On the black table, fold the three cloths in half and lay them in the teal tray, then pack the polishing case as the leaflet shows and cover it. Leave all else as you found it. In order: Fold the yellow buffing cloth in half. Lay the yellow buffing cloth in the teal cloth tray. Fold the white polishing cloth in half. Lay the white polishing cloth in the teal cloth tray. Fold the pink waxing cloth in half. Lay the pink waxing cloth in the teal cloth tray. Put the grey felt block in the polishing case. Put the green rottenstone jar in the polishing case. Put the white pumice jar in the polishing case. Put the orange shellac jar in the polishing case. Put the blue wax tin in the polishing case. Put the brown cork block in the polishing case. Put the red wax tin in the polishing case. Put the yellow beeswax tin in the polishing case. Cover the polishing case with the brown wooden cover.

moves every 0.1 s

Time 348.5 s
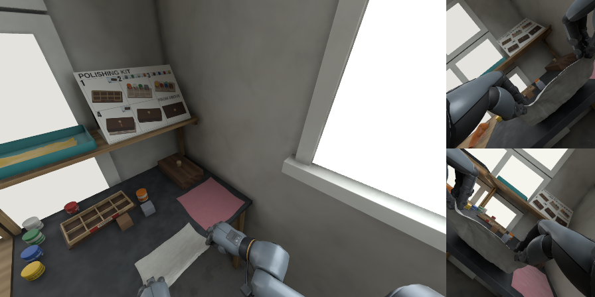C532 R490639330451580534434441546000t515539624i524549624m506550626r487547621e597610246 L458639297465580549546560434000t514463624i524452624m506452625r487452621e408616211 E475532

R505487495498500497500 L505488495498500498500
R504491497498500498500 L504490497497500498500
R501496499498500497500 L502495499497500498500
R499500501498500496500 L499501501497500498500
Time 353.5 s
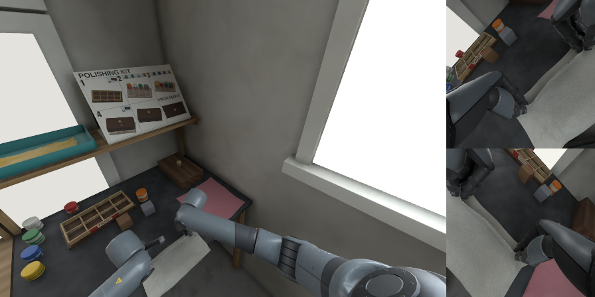C532 R463669356524596484421529554000t515541624i524550625m506550626r487547621e548612304 L432669324517596477555471422000t514463624i524452624m506451625r487452621e403609231 E475532

R497505503498500496500 L497505503495500497500
R498503502498500497500 L497503502
L499502500
hold
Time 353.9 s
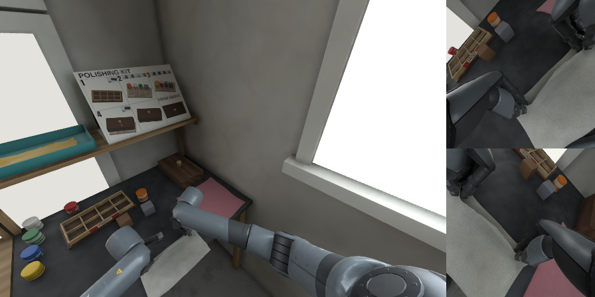C532 R462670357528594481423534553000t515541624i524550625m506550626r487547621e544610305 L431670325519594473555467423000t514463624i524452624m506451626r487452621e404608233 E475532

hold
hold
Rt505524490i499486494m500493495r500503500 Lt506474489i499513494m500507495r500498500
Rt503508496i500501500m500503498r499511501 Lt504489495i500498500m500497498r499492500
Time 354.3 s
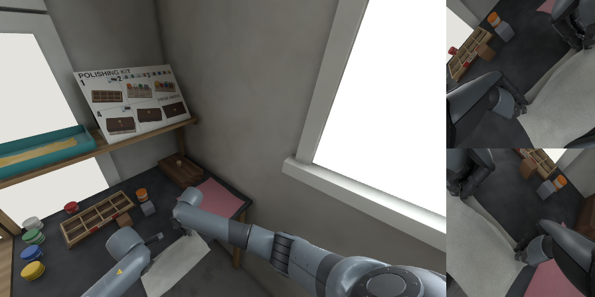C532 R462670357528594481422534553000t515541624i524550625m506551626r487549621e544611305 L431670325519594473555467423000t514462624i524451624m506450625r487451621e404608233 E475532

Rt502491499i501512500m500513499r499514500 Lt503506499i501487500m500490498r498480502
Rt502486500i501515500m500514499r499515500 Lt502511500i502484500m500486500r499487500
Rt502484500i502516499m500512499r499510499 Lt502514501i502484499m500486500r499493499
Rt500492501i501508500m500505500 Lt500508501i501492500m500492501r500496499
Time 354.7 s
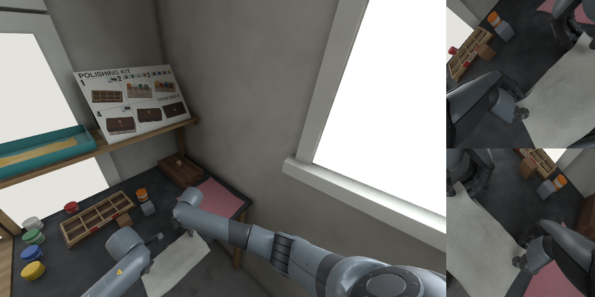C532 R463670357528594481423534553023t517527623i525567625m506566624r486565621e544611305 L431670325519594473555467423022t517473623i525433624m506434624r486436621e404608233 E475532

Ri500502500 Lt500502500i500498500
hold
R500500500t500501500
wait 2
L500500501
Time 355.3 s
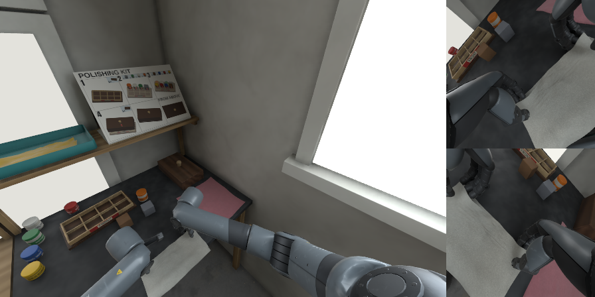C532 R463670357528594481422534553023t517527624i525567625m506567624r486566621e544611305 L431670325519594473555467423023t517473623i525433624m506433625r486433621e404608233 E475532

R497499502 L497499503499500499500
R494499504 L495498505
R493497505 L495496506
R494494505501500501500 L496494505501500501500
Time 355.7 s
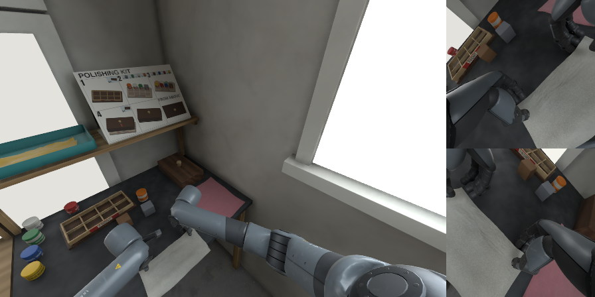C532 R460669358528594481422534553023t517527624i525567625m506567624r486566621e542610306 L429669327520594472554466423023t517473623i525433624m506433625r486433621e404608234 E475532

R497490503503500504500 L497490504504500503500
R499487501505500506500 L498487501507500504500
R502487499505501507500 L500486499508500505500
R502487498505500508500 L502487497507500506500
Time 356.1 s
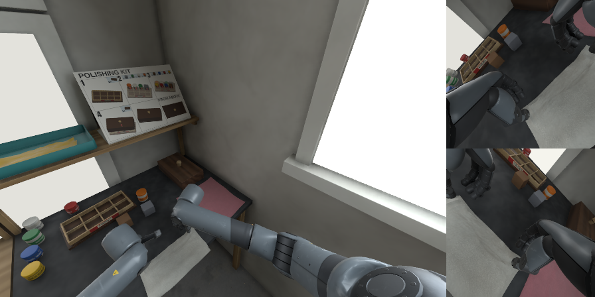C532 R460664359519597487420523556023t517527624i525567625m506567624r486566621e546611305 L428664328514597481556477421023t517473623i525433624m506433625r486433621e402607232 E475532

R504489497505500508500 L504489496507500506500
R505490495505500507500 L505491495507500505500
R507491494504500506500 L506492494506500504500
R506493494503500505500 L506493494505500504500
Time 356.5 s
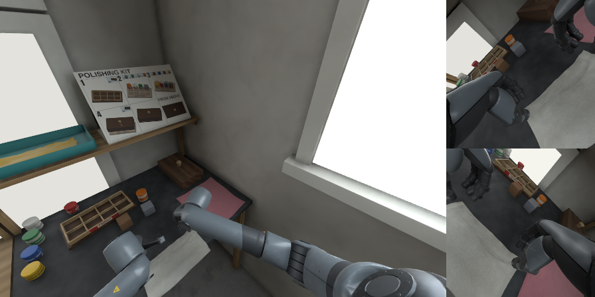C532 R462660357509599494418511557023t517527624i525567625m506567624r486566621e554614301 L430660326507599491558489419023t517473623i525433624m506433625r486433621e401608228 E475532

R504496497502500503500 L504496496503500502500
hold
hold
hold
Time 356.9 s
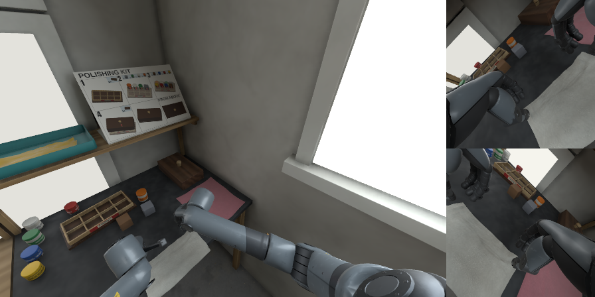C532 R462659357507600495418509557023t517527624i525567625m506567624r486566621e556614300 L431659325506600492558491419023t517473623i525433624m506433625r486433621e401609226 E475532

R505500494502500502500t500497500i500502500m500502500r500503500 L505500495502500502500t500503500i500497500m500497499r500497500
R510500488503500505500t500492500i501508500m500508500r499508500 L511499489505500504500t500509500i501491500m500492499r499491500
R515500485504500506500t500487500i501513500m500513500r499512500 L515500485506500505500t500514500i501487500m500487500r499487500e500503488
R515499484505500507500t500486500i501513500m500514500r499513500 L516500485507501505500t500513500i501488500m500487500r499489500
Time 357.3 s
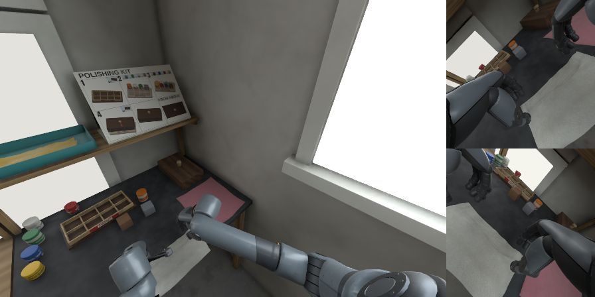C532 R466659352500600500418500557043t517517624i526577625m506577625r485576621e562617295 L435659321500600500558500419044t517483623i526423624m506423624r485422621e401610224 E475532

R515501484505500508500m500509500 L516501485508501505500r499492500
R516502483505500508500 L516502484508500505500
R516502483506500508500 L516503483508500506500
R516502483506500509500 L516503484509500507500i500499500
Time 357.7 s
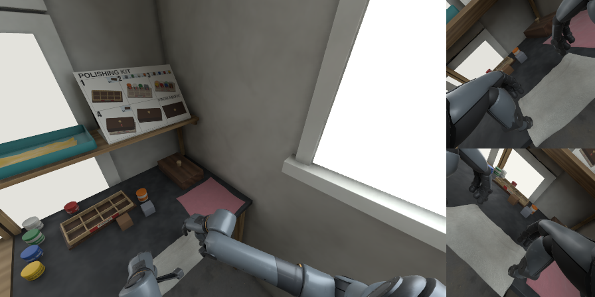C532 R473660346488599509419485556056t517510624i527582625m506583625r484583621e574619283 L441660314491599512557515419055t517489623i527418624m506417624r484417621e403612217 E475532

R515503485506500509500 L516503485509500507500
R514504487507500510500 L514504486509500507500
R511505489507500510500 L511505488510500507500e504503493
R509505490507500510500 L509505490510500507500
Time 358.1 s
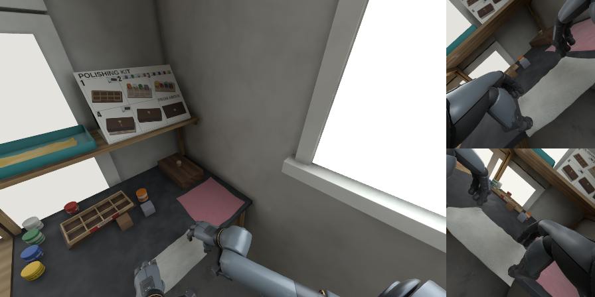C532 R477662341474595519422468554056t517510624i527583625m506583625r484583621e582619269 L447661309481595526555533423056t517489623i527417624m506417624r484417621e406615213 E475532

R507506492507500510500 L506507492510500507500
R507509494507500510500 L505510494510500507500
R506513496507500511500 L505513495510501507500
R505516496507500511500 L504515495510501507500
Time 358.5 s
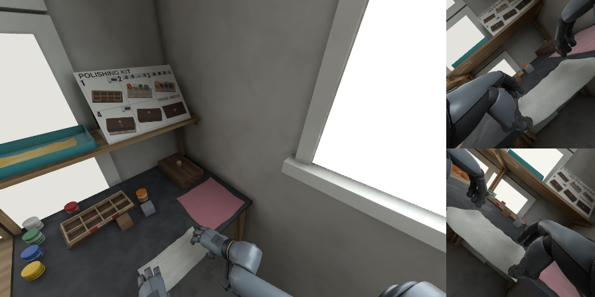C532 R480666339459587528429450549056t517510624i527583625m506583625r484583621e584620258 L449666307471587540550550429056t517489623i527417624m506417624r484417621e409616212 E475532

R505518497507500510500 L503518495510500507500
R504518497507500510500 L503518496510500507500
R503517498507500510500 L502517497510500507500
R502516499507500509500 L501516498509500507500
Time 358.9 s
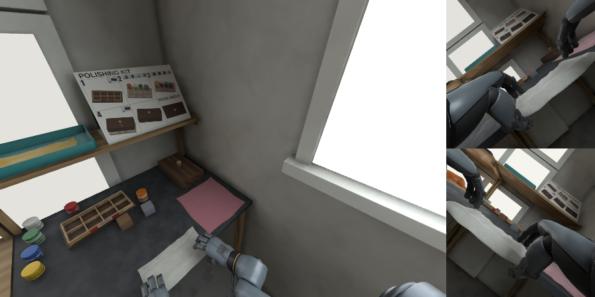C532 R481673338447576537437435543056t517510624i527583625m506583625r484583621e581621252 L449673306462576553544565438056t517489623i527417624m506417624r484417621e413619212 E475532

R500515500506500509500 L499515501509500506500e509504510
R497513503506500509500 L497513503509501506500
R495509506505500508500 L494509505507500505500
R493505507504500505500 L492505506505500503500
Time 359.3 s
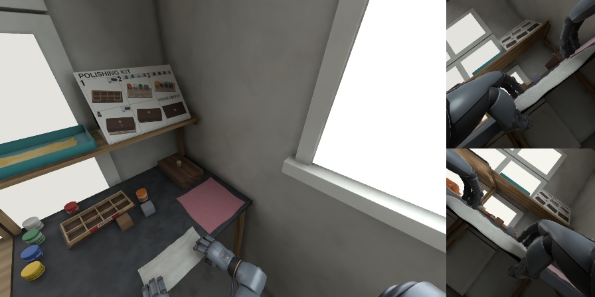C532 R479678340438566543446425538056t517510624i527583625m506583625r484583621e576623253 L448677308457566561538575446056t517489623i527417624m506417624r484417621e417621216 E475532

R491501509502500503500 L490500509503500502500
R490498509 L490498509
R494498506 L493498506
R498499502
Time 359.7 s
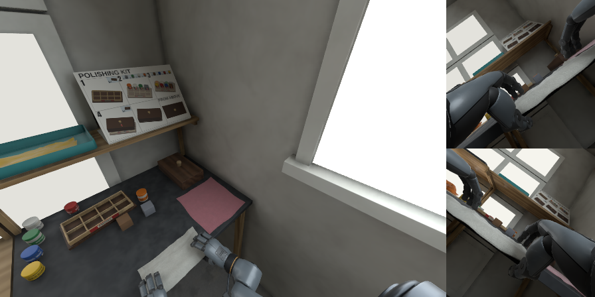C532 R476677343437565543447424537056t517510624i527583625m506583625r484583621e573624256 L444677311456564562537577447056t517489623i527417624m506417624r484417621e416620218 E475532

hold
hold
R501499499t500504500i500497500m500497500r500497500 L501500499t500497500i500503500m500502500r500503500
R502499499t500506500i500495500m500495500r500495500 L502500499500499500500t500494500i500505500m500505500r500505500
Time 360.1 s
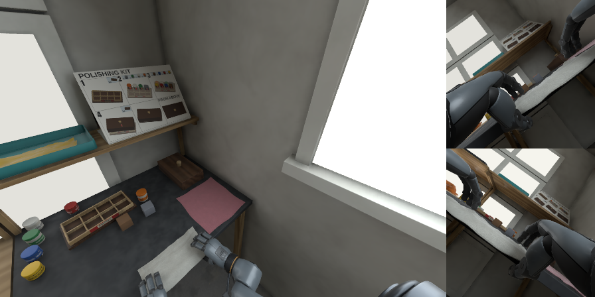C532 R476677343437565543447424537053t517512624i527581625m506582625r484581621e573624256 L444677311456564562537577447053t517488623i527419624m506418624r484418621e416620218 E475532

R503498499m500495500 L502498498i500505500r500505500
R503497499t500505500i500495500m500495500r500495500 L502497498t500496500i500505500m500504500r500505500
R502497499t500504500i500495500m500495500r500495500 L502497498t500496500i500505500m500504500r500506499
R501497499t500504500i499495500m500495500r500495500 L501497499i500504500m500504500r501506499
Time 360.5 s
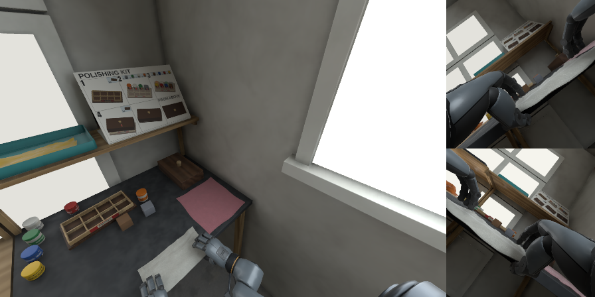C532 R477676342437565543447424537040t517518624i526575625m506575625r485575621e574624256 L445676310455564562537577448041t517482623i526425624m506424624r485425621e416620217 E475532

R501497499t500504500i499494500m500495500r500495500 L501497499t500497500i500504500m500504500r500505500
R502497499t500504500i499494500m500495500r500495500 L501497498t500497500i500504500m500504500r500504500
R502497499t500505500i499494500m500495500r500496500 L501497498t500496500i500504500m500504500r500505500
R502497499t500505500i499494500m500495500r500495500 L501497498i500504500m500504500r500505500
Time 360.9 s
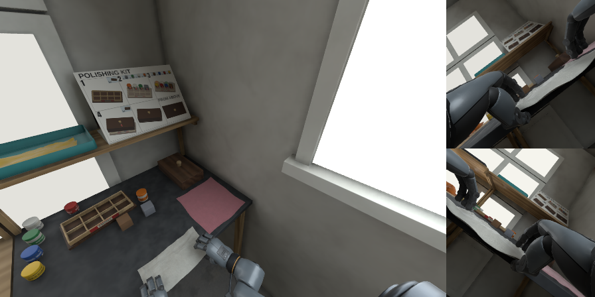C532 R478674342437565543447424537028t517523624i525567625m506569625r485569621e575624255 L446674309455564562537577448032t517478623i526430624m506429624r485431621e416620217 E475532

R501496499t500506500i499494500m500495500r500496500 L501497498t500496500i500504500m500504500r500505500
R501496499t500506500i499494500m500495500r500496500 L501497498t500496500i500504500m500504500r500505500
R502497498t500505500i499494500m500495500r500496500 L501497498t500496500i500504500m500504500r500505500
R502498498t500506500i499494500m500495500r500496500 L501497498t500496500i500504500m500504500r500505500
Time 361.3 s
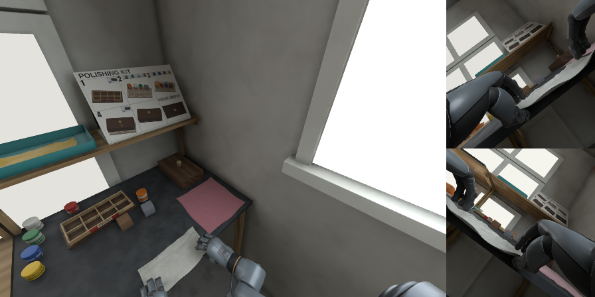C532 R479673341437565543447424537015t517530624i525560625m506562625r486564621e576623254 L446673308455564562537577448023t517474623i525435624m506434624r486438621e415620216 E475532

R502497499t500506500i499493500m500495500r500496500 L502497498t500496500i500504500m500504500r500505500
R502497499t500506500i499493500m500495500r500495500 L502497499t500496500i500504500m500504500r500505500
R502498499t500506500i499493500m500495500r500495500 L501498499t500496500i500504500m500504500r500505500
Rt500506500i499493499m500495500r500495500 L501499498t500496500i500504500m500504500r500505500
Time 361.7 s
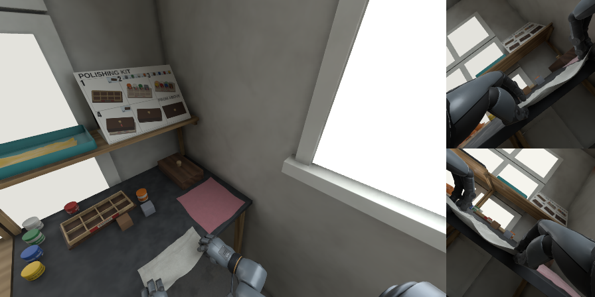C532 R479672341437565543447424537001t517537624i524552625m506556625r486558621e577623253 L447672308455564562537577448013t517469623i525440625m506439624r487444621e415620216 E475532

R501500499t500506500m500495500r500495500 L501500498t500496500i500505500m500504500r500505500
R502501499t500508499m500494499r500495500 L501502498t500496500i500505500m500504500r500505500
R502502499t501504499m500493499r500495500 L501502499t500496500i500505500m500504500r500505500
Rt501507498i500497499m500497499r501494500 L501501499t500496500i500505500m500504500r500505500
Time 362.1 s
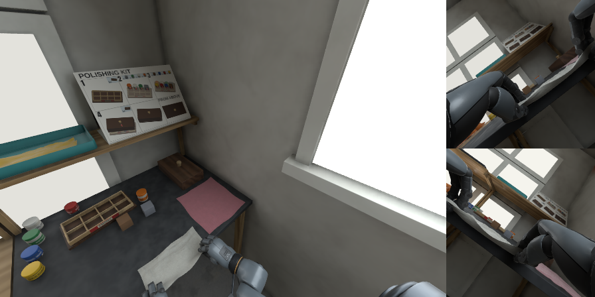C532 R480673340437565543447424537000t516536625i524552625m506553626r487552621e578623253 L447673307455564562537577448003t517464624i524446625m506444624r487450621e415620215 E475532

Rt502517495i499491497m500495497 Lt500495500i500505500m500504500
Rt503527490i499486495m500493496 Lt500495500i500505499m500504500
Rt504533486i498482492m500491495 L500500500t500494500i499506499m500505501
Rr500499500 Lt500493499i500503499m500505500
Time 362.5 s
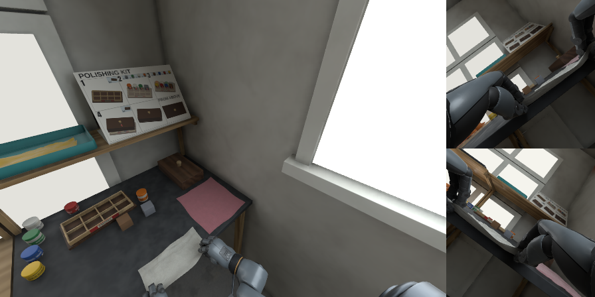C532 R480673340437565543447424537000t516537625i524551625m506554626r487548621e578623253 L447673307455564562537577448000t517463625i524447626m506448626r487453621e416620215 E475532

Lt500496499m500501499
Lt501485495i499510496m500505497
R500499500 L500499500t502476491i499516494m500507496
R500495500 L500495501t504470487i498520492m500510495
R499489500500501499500 L499490501499501499500t504471487
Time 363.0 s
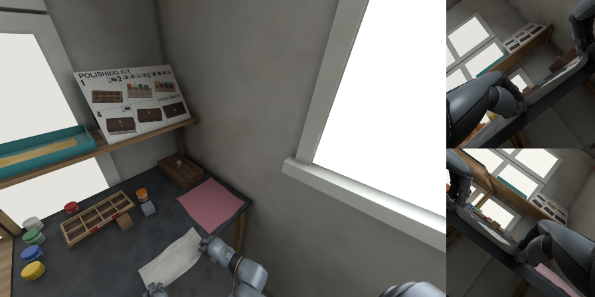C532 R480671340437565543447424537000t516538625i524552625m506555626r487548621e578623253 L447671307455564562537576447000t516461624i524447626m506448625r487453621e415620215 E475532

R498485501 L499486501
R498484501499500499500 L498484502499500499500
R497483502499499498500 L497483503498500499500e490495500
R496483503499500498500 L497482503498500499500e489494501
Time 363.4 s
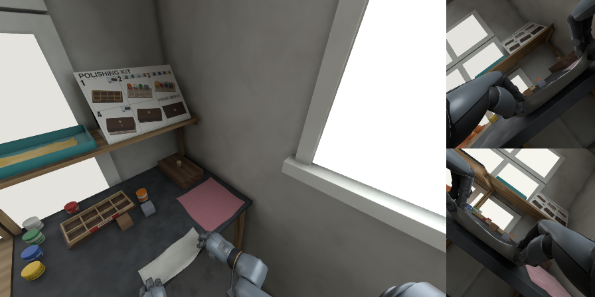C532 R479664341439567543445425538000t516538625i524552625m506555626r487548621e580622252 L446664308457567561538574445000t516461624i524447626m506448625r487453621e411618214 E475532

R495482505499500498500 L496482504498500499500
R493481505499500498500 L494481506499500498500
R491480507499500498500 L493481507498500498500
R490480508498500498500 L492480507498500499500
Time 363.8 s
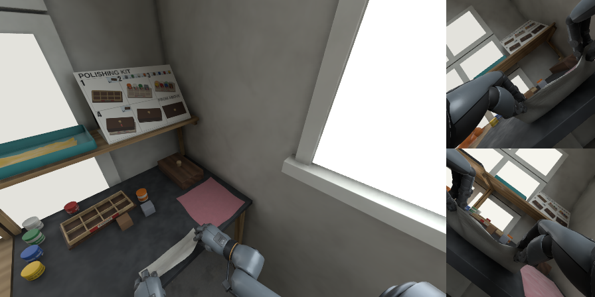C532 R476656343441569541443428539000t516538625i524551625m506555626r487548621e580622254 L444656311459570559540572443000t516461624i524447626m506448625r487453621e407615214 E475532

R489480510498500498500 L491480509498500499500
R488480511498500498500 L490480510498500498500
R488479511499500498500 L490479510498500498500
R489479510499500498500 L490479510498500499500e490492504
